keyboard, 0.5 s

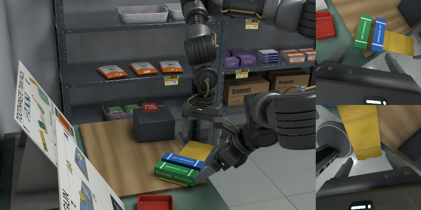R 145 650 1178, 0 100 0, -91 0 43, 95. L 141 642 992, -60 74 29, 42 0 91, 104. Base. Camera 699, 1 42 91, 100 -2 0

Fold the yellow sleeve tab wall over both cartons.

R> f19 x14 L> a10 f19 w6 k1 x39
